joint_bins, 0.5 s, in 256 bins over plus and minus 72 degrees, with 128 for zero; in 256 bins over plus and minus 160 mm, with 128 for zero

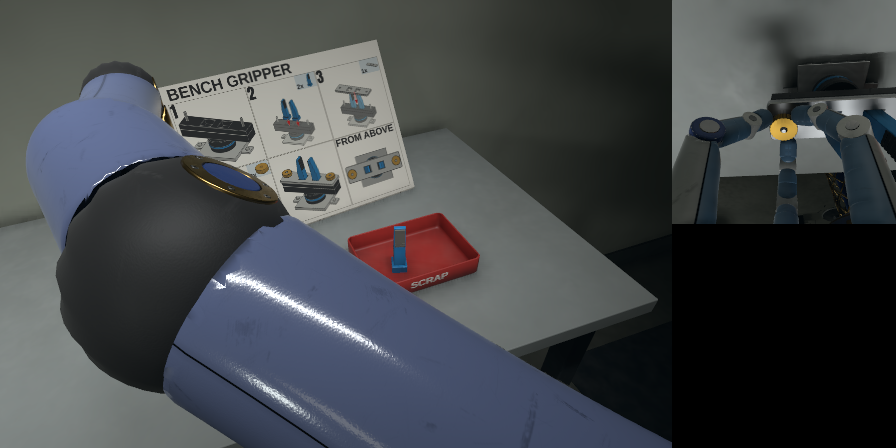R joints -27 67 -59 53 52 82 130, 673 47 96, -1 0 -100, -84 -54 1, 26, tips 0 -21 145, 20 5 145, -16 14 146. Torso joints 515. Camera 214 144 492, 62 -48 -62, -66 -75 -8

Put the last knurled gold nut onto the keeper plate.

129 127 131 128 125 127 107 56 128 126 128 131 131 128 125 129 128 128
